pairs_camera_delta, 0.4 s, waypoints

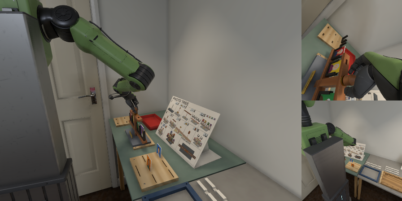R -102 64 1060, 43 86 25, -1 -28 96, 36, tips 15 22 124, 23 73 125, 6 72 125, -10 40 66. Base. Camera 558, -3 -96 -28

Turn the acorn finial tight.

rotation rx=-1.3 ry=-38.2 rz=-11.3 grip=-1 thumb thumb_x=+0 thumb_y=+0 thumb_z=+0 index index_x=+0 index_y=-1 index_z=+0 ring ring_x=+0 ring_y=+0 ring_z=-1 | base forward=+0 left=+0 turn_left=+0.0
